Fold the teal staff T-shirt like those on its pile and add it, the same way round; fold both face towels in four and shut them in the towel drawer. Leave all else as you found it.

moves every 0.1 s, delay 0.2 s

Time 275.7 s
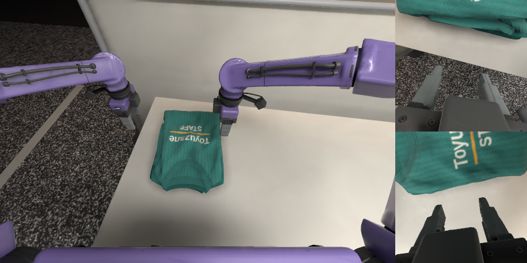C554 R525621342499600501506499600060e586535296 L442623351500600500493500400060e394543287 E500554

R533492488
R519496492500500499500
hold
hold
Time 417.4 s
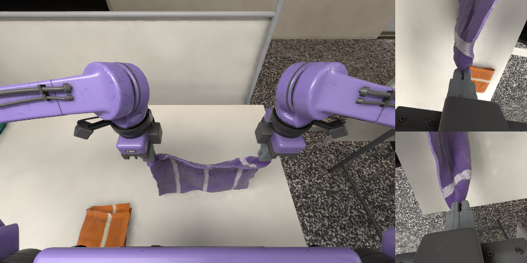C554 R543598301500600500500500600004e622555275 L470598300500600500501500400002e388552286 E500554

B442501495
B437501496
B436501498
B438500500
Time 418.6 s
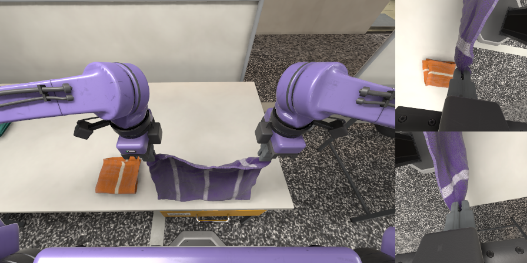C554 R543598301500600500500500600004e622556276 L470598301500600500501500400002e388552286 E500554

hold
hold
hold
hold
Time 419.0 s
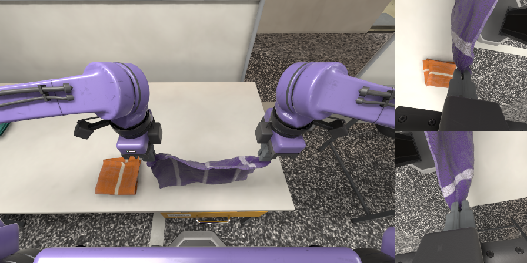C554 R543598301500600500500500600004e622556276 L470598301500600500501500400002e388553286 E500554

hold
hold
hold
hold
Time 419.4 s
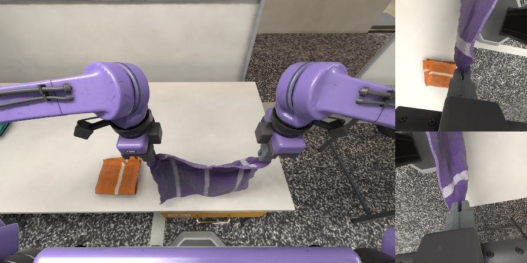C554 R543598301500600500500500600004e622556275 L470598301500600500501500400002e388552286 E500554

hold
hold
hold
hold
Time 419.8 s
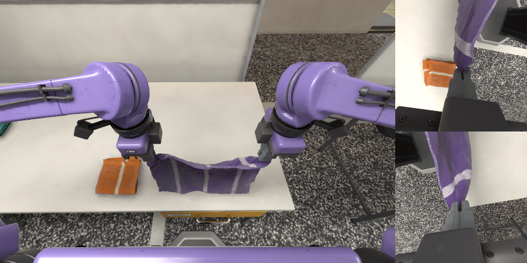C554 R543598301500600500500500600004e622556276 L470598301500600500501500400002e388552286 E500554

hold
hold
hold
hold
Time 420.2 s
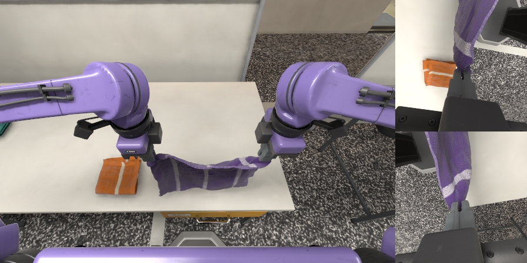C554 R543598301500600500500500600004e622556276 L470598301500600500501500400002e388553286 E500554

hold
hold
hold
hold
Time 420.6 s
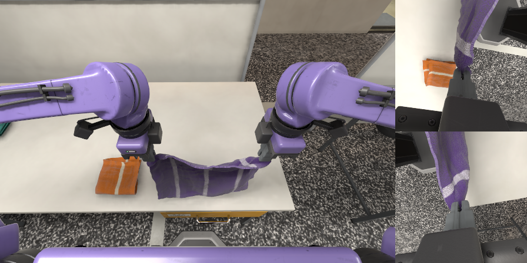C554 R543598301500600500500500600004e622556276 L470598301500600500501500400002e388552286 E500554

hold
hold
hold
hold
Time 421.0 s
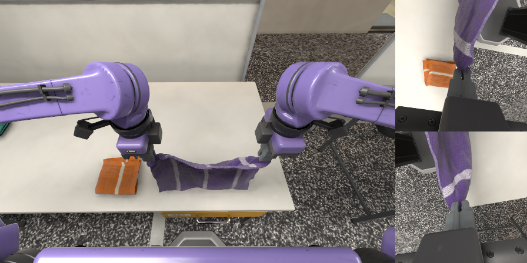C554 R543598301500600500500500600004e622556276 L470598301500600500501500400002e388552286 E500554

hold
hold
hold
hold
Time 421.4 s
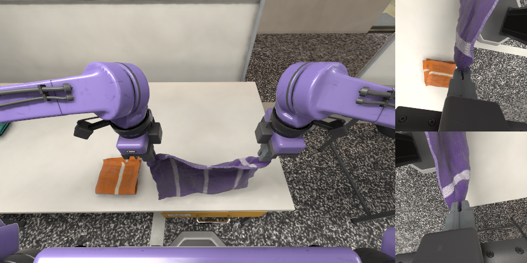C554 R543598301500600500500500600004e622556276 L470598301500600500501500400002e388552286 E500554

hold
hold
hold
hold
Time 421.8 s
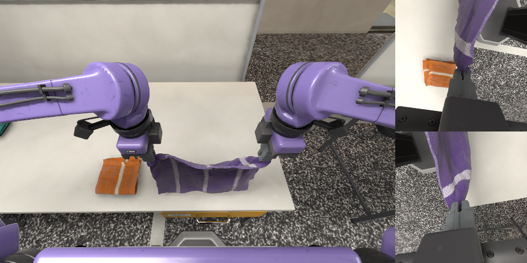C554 R543598301500600500500500600004e622556276 L470598301500600500501500400002e388552286 E500554

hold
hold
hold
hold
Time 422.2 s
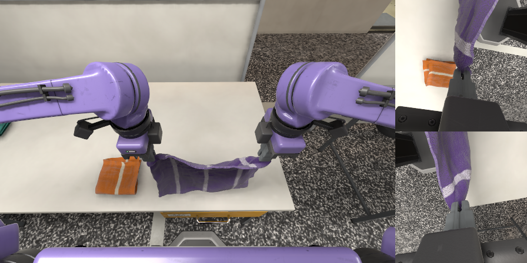C554 R543598301500600500500500600004e622556276 L470598301500600500501500400002e388552286 E500554

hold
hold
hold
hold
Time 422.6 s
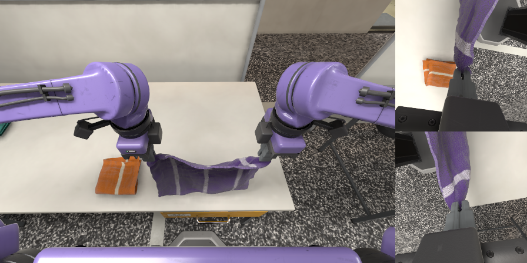C554 R543598301500600500500500600004e622556276 L470598301500600500501500400002e388552286 E500554

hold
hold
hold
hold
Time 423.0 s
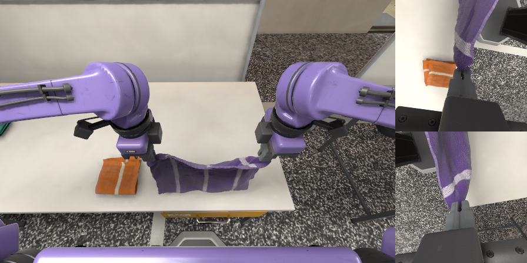C554 R543598301500600500500500600004e622556276 L470598301500600500501500400002e388552286 E500554

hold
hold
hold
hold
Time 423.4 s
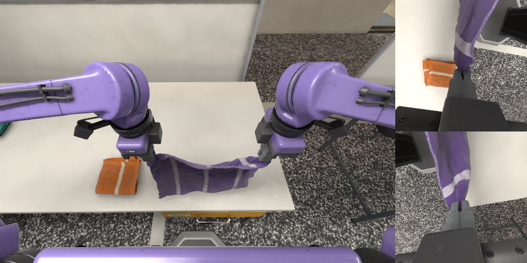C554 R543598301500600500500500600004e622556276 L470598301500600500501500400002e388552286 E500554

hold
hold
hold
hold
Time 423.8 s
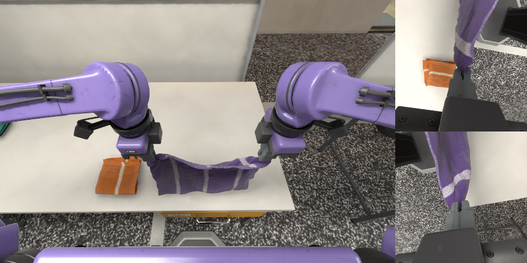C554 R543598301500600500500500600004e622556276 L470598301500600500501500400002e388552286 E500554

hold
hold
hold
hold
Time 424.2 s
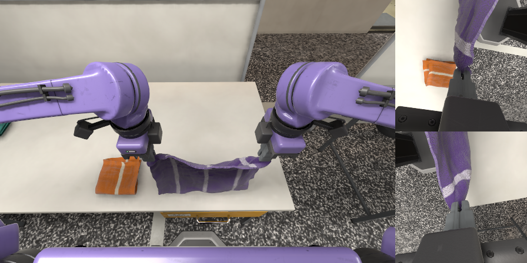C554 R543598301500600500500500600004e622556276 L470598301500600500501500400002e388552286 E500554

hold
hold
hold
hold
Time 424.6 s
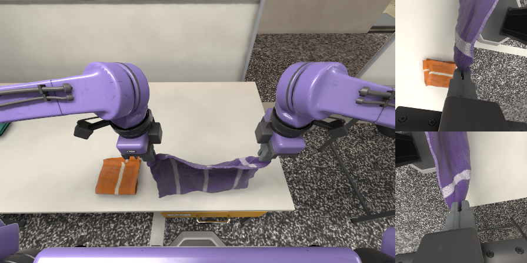C554 R543598301500600500500500600004e622556276 L470598301500600500501500400002e388552286 E500554

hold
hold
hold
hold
